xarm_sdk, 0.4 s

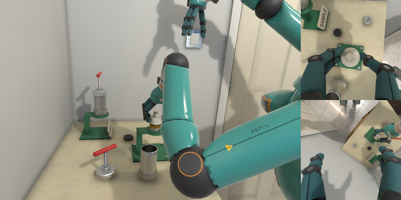R 478 -9 457, 0 0 -100, 0 100 0, 126, tips 0 -75 146, 12 74 147, -12 74 147. L 500 199 149, 44 -24 -86, -61 -79 -9, 37, tips 0 27 145, 12 -25 146, -12 -28 147. Base. Camera 104 734 400, 60 -75 -27, -78 -63 4
right.set_servo_cartesian([477.9, -8.9, 457.5, -180.0, -0.1, 179.9])
right.set_gripper_position(850)
right.move_thumb(0.0, -74.9, 145.6)
right.move_index(11.5, 73.6, 146.7)
right.move_middle(-11.5, 73.6, 146.7)
left.set_servo_cartesian([499.6, 199.3, 148.8, -174.0, -29.9, -40.7])
left.set_gripper_position(250)
left.move_thumb(0.0, 27.5, 145.3)
left.move_index(11.5, -25.4, 146.0)
left.move_middle(-11.5, -28.0, 146.6)
base.move(0.0, 0.0, 0.0)

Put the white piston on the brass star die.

right.set_servo_cartesian([478.1, -9.2, 457.5, -180.0, -0.1, 179.9])
left.set_servo_cartesian([499.4, 200.0, 145.5, -174.0, -29.8, -40.7])
left.set_gripper_position(286)
left.move_thumb(0.0, 30.9, 145.7)
left.move_index(11.5, -28.4, 146.3)
left.move_middle(-11.5, -31.1, 146.9)
